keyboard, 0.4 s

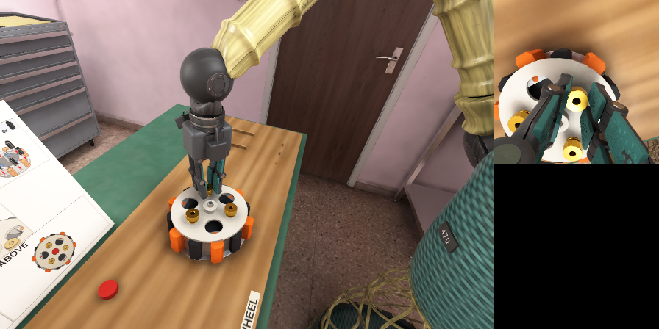R -51 356 389, 0 100 -2, 84 1 55, 22. Camera 463, 6 60 80, 99 -10 0

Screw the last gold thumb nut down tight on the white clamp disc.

> e40 z15
